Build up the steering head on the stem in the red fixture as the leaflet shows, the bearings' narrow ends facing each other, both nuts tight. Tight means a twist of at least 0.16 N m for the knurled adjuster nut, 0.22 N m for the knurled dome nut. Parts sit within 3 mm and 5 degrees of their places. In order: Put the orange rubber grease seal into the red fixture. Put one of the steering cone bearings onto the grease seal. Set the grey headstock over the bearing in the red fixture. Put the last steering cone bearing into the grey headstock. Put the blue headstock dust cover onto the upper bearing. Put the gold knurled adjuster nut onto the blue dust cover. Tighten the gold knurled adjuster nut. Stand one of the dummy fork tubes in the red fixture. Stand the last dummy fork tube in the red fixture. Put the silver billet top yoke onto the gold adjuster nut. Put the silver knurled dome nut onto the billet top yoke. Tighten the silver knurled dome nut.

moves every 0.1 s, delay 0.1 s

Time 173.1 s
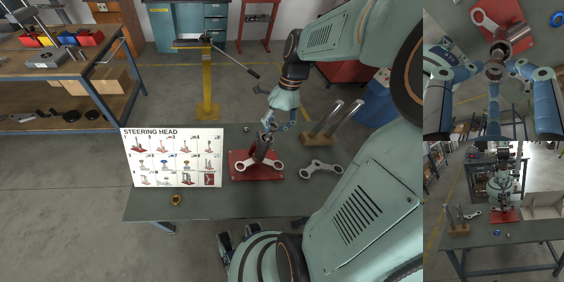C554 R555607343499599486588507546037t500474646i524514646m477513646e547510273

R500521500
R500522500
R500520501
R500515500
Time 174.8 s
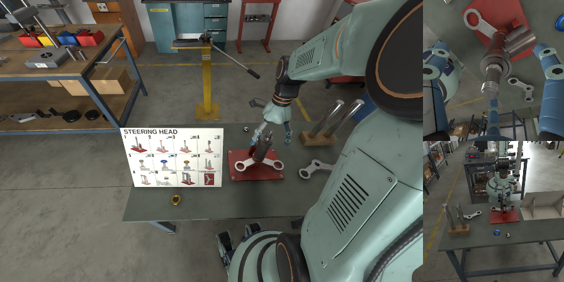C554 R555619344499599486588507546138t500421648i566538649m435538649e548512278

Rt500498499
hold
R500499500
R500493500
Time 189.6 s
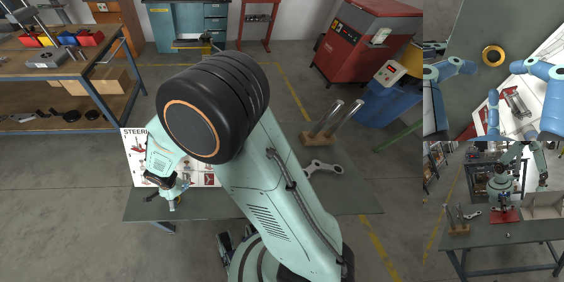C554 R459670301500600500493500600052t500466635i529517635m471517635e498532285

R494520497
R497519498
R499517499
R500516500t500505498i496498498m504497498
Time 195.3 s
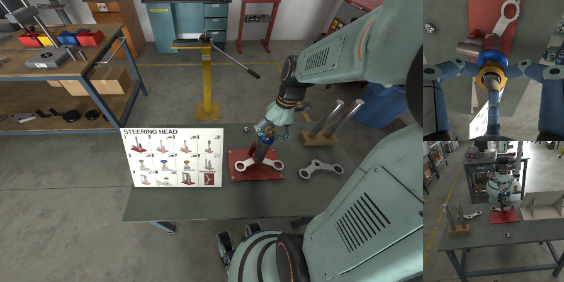C554 R556617343500600500464500407038t500470632i521512631m478513632e547509269

R500506499
hold
hold
R500500500500503499500
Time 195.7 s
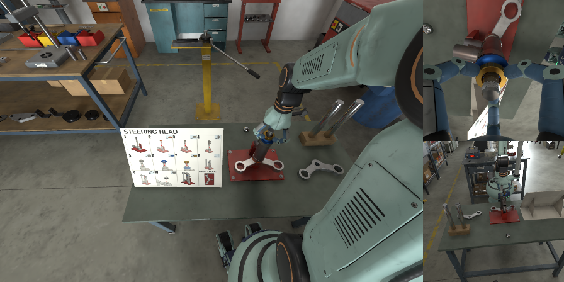C554 R555620343500600500464500407038t500470632i521512631m478513632e547509271

R500500500500521499500
R499501500500542500500
R499502500500551500500
R499502500500553500500
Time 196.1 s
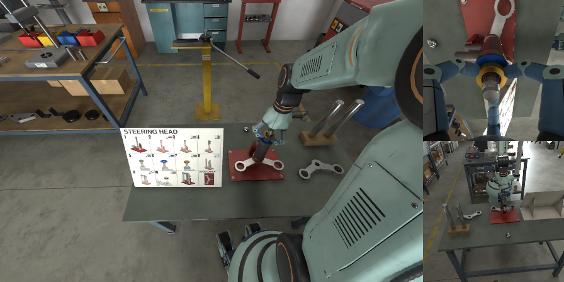C554 R555620343500600500437500422038t500470632i522512631m478513632e547509271

R499501500500552500500
R499501501500552500500
R499501501500553500500
R500501501500553500500
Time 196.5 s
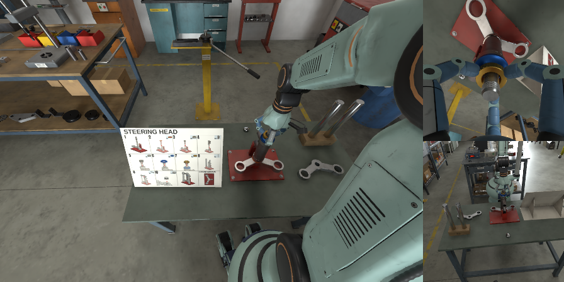C554 R555620343500600500400500491038t500470632i522512631m478513632e547510271

R500501501500553500500
R500500501500552500500
R500500501500553500500
R500501501500554500500
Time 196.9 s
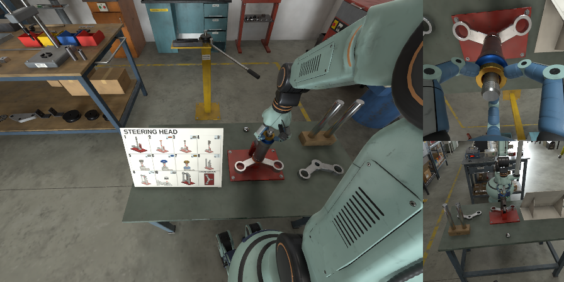C554 R555620344500600500430500571038t500470632i522512631m478513632e547510271

R500501501500552500500
R501501501500552500500
R501500501500552500500
R501500501500553500500
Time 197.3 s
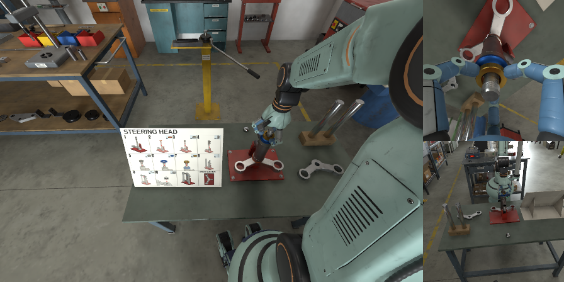C553 R555621344501600500492500600038t500470632i521512631m478513632e547510272

R501501500500553500500
R501500500500552500500
R501500500500552500500
R501501500501552500500
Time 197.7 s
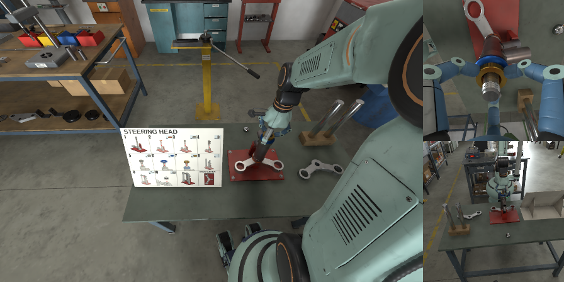C554 R556621344500600500573500569038t500470632i521512631m478513632e547510272

R501501500501551499500
R501500499500552499500
R500500499500554500500
R500501499500553500500t500506498i490496495m511494493
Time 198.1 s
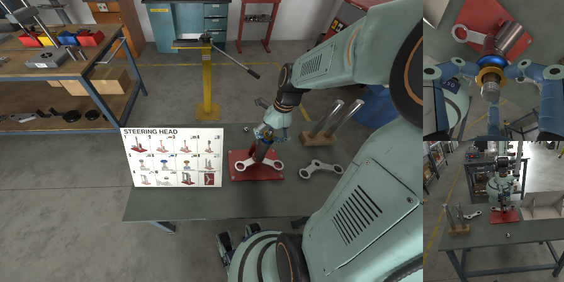C554 R556621344501600500600499498038t500470632i522512631m478513632e547510272

R500501499500553500500
R500501499500553500500
R500500499501553499500
R500501499500553499500
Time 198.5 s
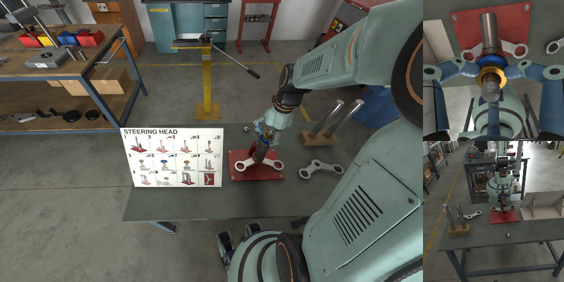C553 R556621343500600500568500427038t500470632i521512631m478513632e547510271

R499501499500552500500
R500501500500539500500
R500501500500517500500
hold
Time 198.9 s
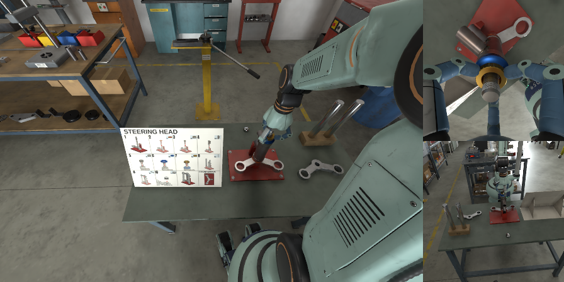C553 R556621343500600500511500401038t500470632i521513631m477513632e547510271

hold
Rt500504499i493496497m508495496
Rt500501500i498499499m503499499
Rt500499502i501501500m499501500
Rt500497504i503502500m497502500
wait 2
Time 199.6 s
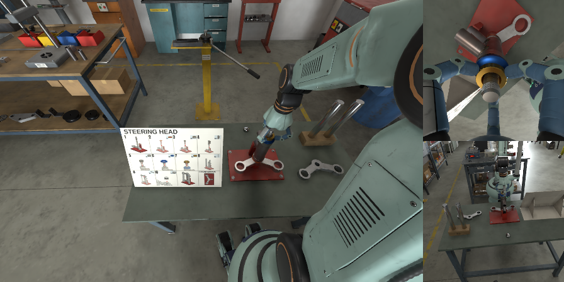C554 R556621343500600500511500401042t500468634i523514631m476514632e547510271

Rt500501499i503502501m497502502
Rt500501497i504502502
Rt500500498i504502503m497501502
Rm498501501
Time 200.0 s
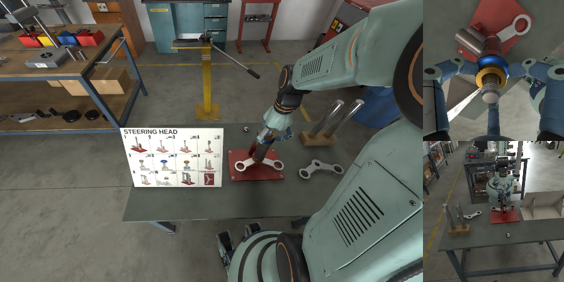C554 R556621343500600500511500401048t500468634i527516633m472516634e547510271

R500500500500495500500
R499500501500473500500
R499499501500451500500i501500500
R499499501500441500500
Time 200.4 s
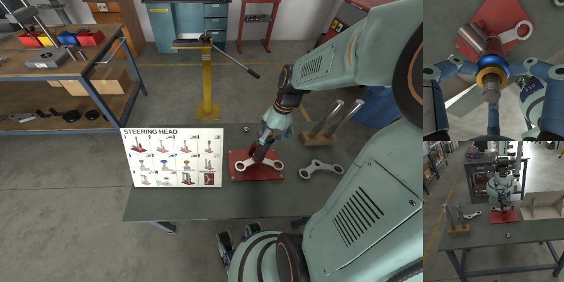C554 R556621343500600500548500412050t500467634i528517634m471517634e547510271

R499499501500441500500
R499500501499442500500
R500500501499441500500
R500500500500439501500
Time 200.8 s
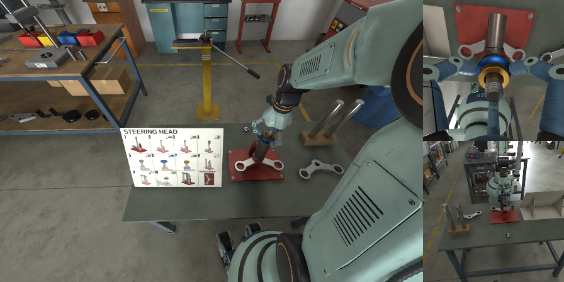C553 R555621343501600500596499471051t500467634i529517634m471517634e547510271

R501500500500441501500
R500500500500440500500
R500500500500441500500
R500500500500440500500
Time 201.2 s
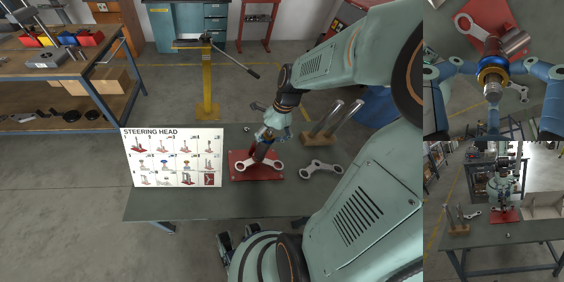C554 R555621343501600500576499565051t500467634i529517634m471517634e547510271

R500500500499440500500
R500500500499440500500
R500500500500440500500
R500500500500441501500
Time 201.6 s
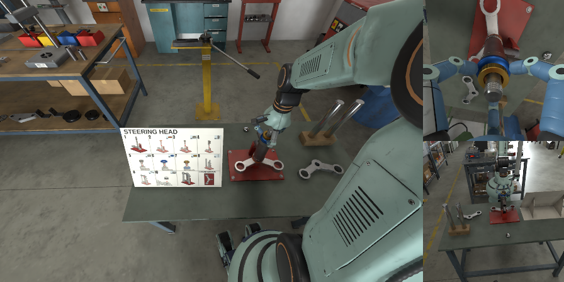C554 R555621343501600500508500600051t500467634i529517634m471517634e547510271

R500500500499440500500
R500500500499440500500
R500500500500440500500
R500500500500440500500
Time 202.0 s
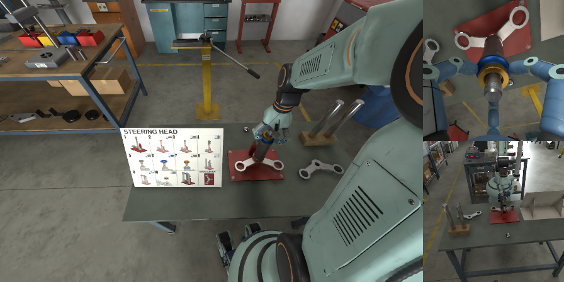C554 R555621343500600500420500560051t500467634i529517634m471517634e547510271

R500500500500440500500
R500500500500440500500
R500500500500440500500
R500500500499441500500
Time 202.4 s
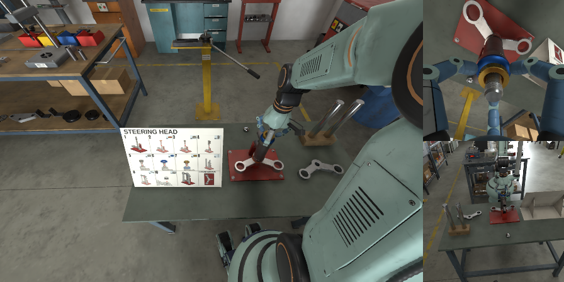C554 R555621343501600500404501474051t500467634i529517634m471517634e547510271

R500500500499441500500t500505498i496498498m505497498
R500500500500441500500
R500500500500446501500m504498499
R500500500500469500500i495497500m504497500
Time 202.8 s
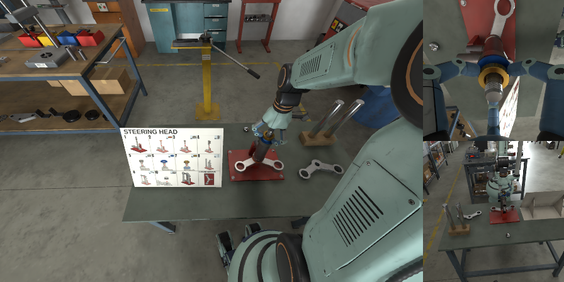C554 R555621343500600500457500410043t500471632i526515633m475515633e547510272

R500500500500489500500t500496501m499500500
Ri498499500
Rt500500499i496498497m505498498
Rt500506498i492496495m510495496
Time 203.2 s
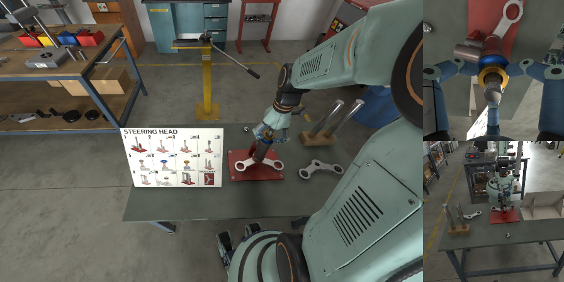C553 R555621343500600500466500406043t500468633i524514633m475514633e547510272

R500500500500501500500t500509497i489494493m513493494
R500500501500518500500t500506498m511494494
R500500501500542500500i490495495
R500500501500556500500t500504499m509495495
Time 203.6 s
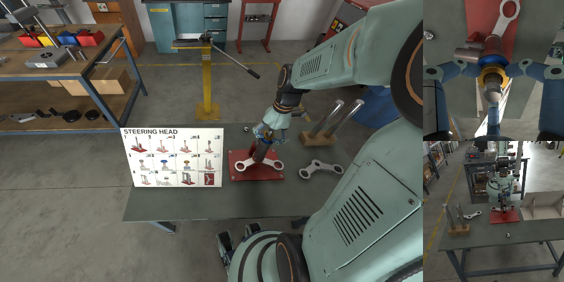C553 R555621343500600500448500415038t500472632i523513632m477513632e547510272

R500500501500559500500i490495494m510494494
R501500500500560499500t500504498i489495494
R501500500500560499500
R501500500500559500500
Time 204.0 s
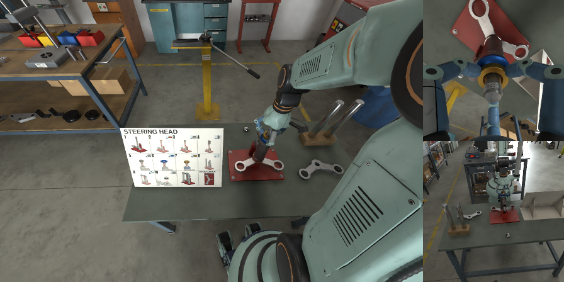C554 R555621343501600500400501497038t500472632i523513632m477513632e547510271

R501500500500560500500
R501500500500560500500
R501500500500559500500
R501499499500560500500
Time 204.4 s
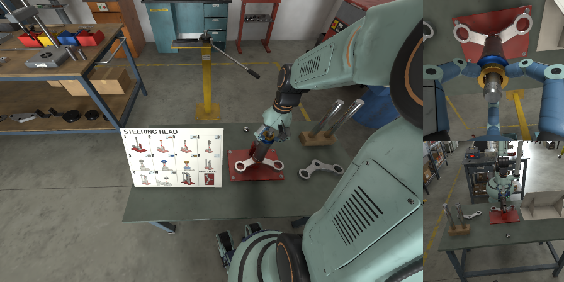C554 R555621344501600500434500575038t500472632i523513632m477513632e547510272

R501499499500561500500
R500500499500560500500
R500500499501560500500
R500499499501560500500
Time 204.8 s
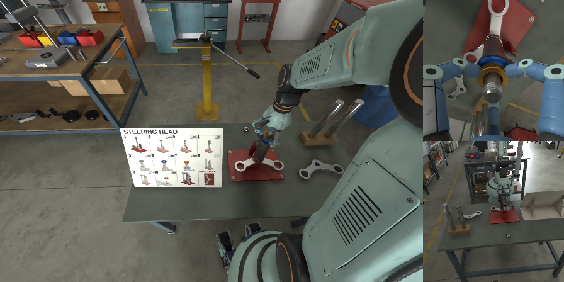C554 R555621343500600500507500600038t500472632i523512632m477513632e547510272

R500499499500560500500
R500500499500560500500i489496495m510495495
R499500499500560500500
R499499499500561500500
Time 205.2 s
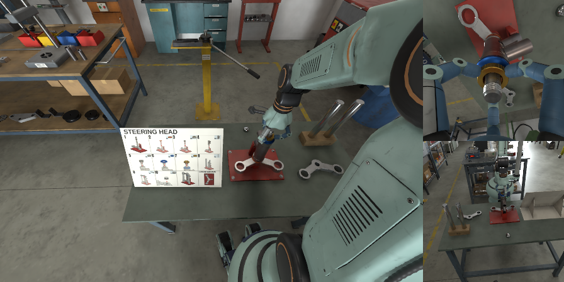C554 R556621343500600500589500546038t500472632i523513632m477513632e547510272

R499499500500559499500m510494495
R499500500500560499500
R499500500501560500500
R499500500501560500500
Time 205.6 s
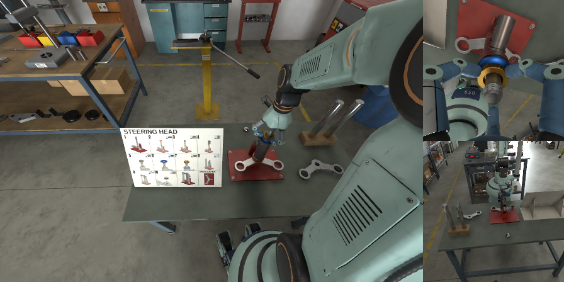C554 R555621343500600500592500460038t500472632i523513632m477513632e547510272

R499500500500560499500
R499500500500561499500
R499500501500559500500i490496495m509495495
R500499501500541500500t500502499i495498498m504498498
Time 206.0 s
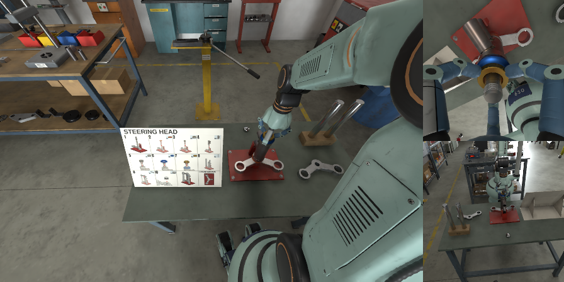C554 R555621343500600500536500407038t500472632i523513632m477513632e547510272

R500499501500518500500t500499500i501500500m499500500
Rt500497500i502501500m498501500
Rt500496500i503502500m497501500
R500500500
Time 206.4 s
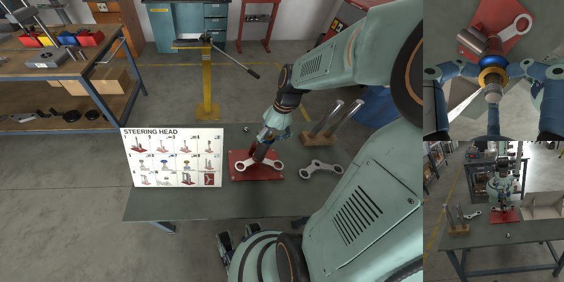C553 R556621343500600500510500400042t500470632i525514632m475514633e547510272

Rt500499500
Rm499501500
R500500500500482500500
R500500500500458500500t500500501i501500500
R500500500500444500500
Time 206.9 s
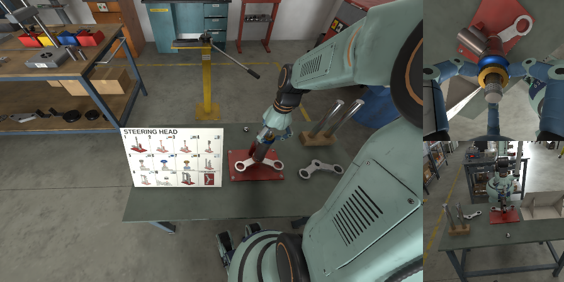C554 R555621343500600500529500404046t500468632i526515632m473515632e547510272

R500500500500442500500
R500500500500441500500
R500500500500441500500
R500500500500440500500
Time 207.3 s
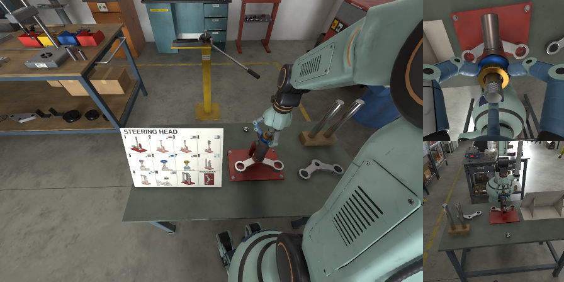C554 R555621343501600500588500452047t500468633i527515632m473516632e547510272

R500500500499440500500
R500500500499441500500
R500500500500441501500
R500500500500440501500
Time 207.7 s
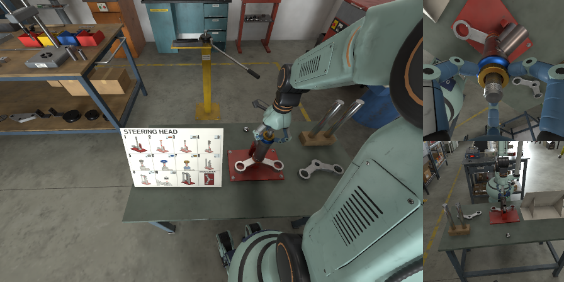C554 R555621343501600500593499538047t500468633i527515632m473516632e547510272

R500500500500441500500
R500501500500440500500
R500500500499440500500
R500500500499441500500
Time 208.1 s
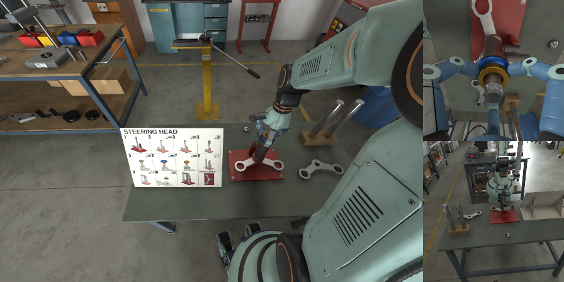C554 R555621343500600500516500599047t500468633i527515632m473516632e547510272

R500500500500440500500
R500500500500441500500
R500500500500440500500
R500500500499441500500
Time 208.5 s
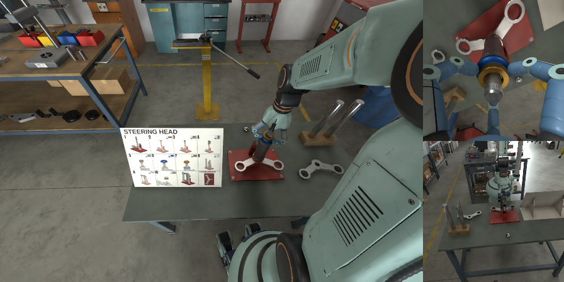C554 R555621343501600500442500581047t500468633i527515632m473516632e547510272

R500500500499441500500
R500500500500440500500
R500500500500440501500
R500500500500441500500
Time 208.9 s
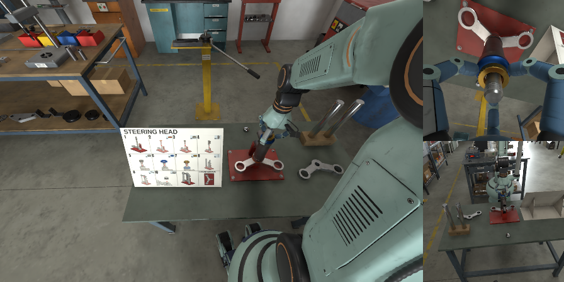C554 R555621343501600500400501505047t500468633i527515632m473516632e547510272

R500500500500441500500t500502500i498499500m502499500
R500500500500441500500t500504500i496498500m504498500
R500500500500442500500i496498500
R500500500500459500500t500504500i496498500m504498500
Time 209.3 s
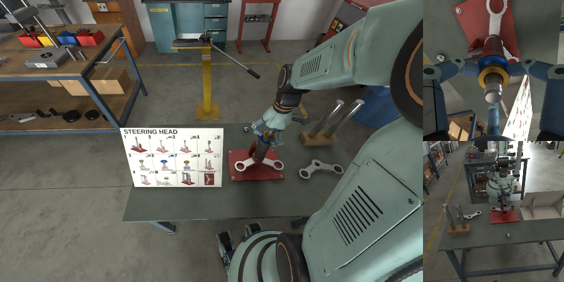C554 R555621343500600500434500425044t500470633i526514632m475515632e547510272

R500500500500482500500t500502499i499499499m501499499
Rt500505498i495497497m505497497
Rt500507496i491494494m509495494
R500500500500501500500t500508496i489493494m511494494
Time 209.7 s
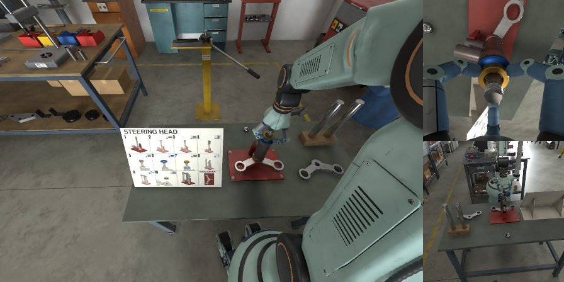C554 R555621343501600500466500406039t500473632i524514632m476513632e547510272

R500499500500518500500
R500499500500542500500
R500499500500557500500
R500499500500560500500
